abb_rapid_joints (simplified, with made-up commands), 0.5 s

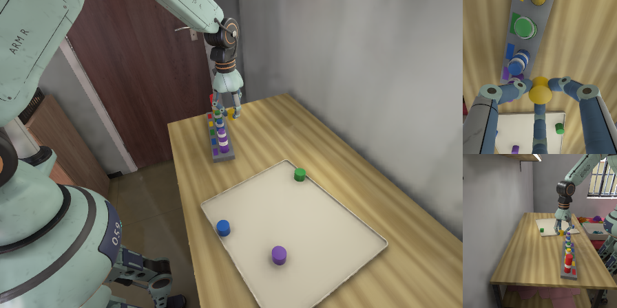R joints -29 42 86 -4 47 52, 496 277 138, 0 0 -100, 94 -35 0, 27, tips 0 -21 146, 19 11 146, -19 11 146. Torso joints 310. Base. Camera 328 -394 551, 16 74 -66, 95 -30 -11
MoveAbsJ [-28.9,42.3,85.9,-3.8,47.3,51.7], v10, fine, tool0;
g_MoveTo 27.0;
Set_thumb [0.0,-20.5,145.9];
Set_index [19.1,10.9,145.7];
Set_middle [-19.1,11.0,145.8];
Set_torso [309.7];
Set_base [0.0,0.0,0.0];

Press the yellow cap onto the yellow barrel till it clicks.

MoveAbsJ [-39.2,48.0,72.3,-4.0,55.7,61.6], v300, fine, tool0;
g_MoveTo 12.3;
Set_thumb [0.0,-9.2,141.4];
Set_index [4.4,2.7,138.7];
Set_middle [-4.7,1.5,138.8];
Set_base [0.1,0.1,0.0];
